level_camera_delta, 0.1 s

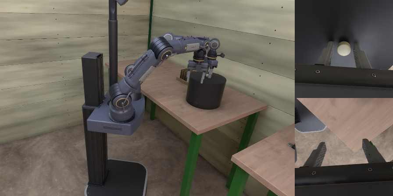R 322 436 1170, -1 100 0, 99 1 -11, 75. L 465 466 1373, 0 100 0, 23 0 -97, 40. Base. Camera 681, 3 44 90, 100 -6 0

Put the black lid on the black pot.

R500500500 L499481500 B500500500
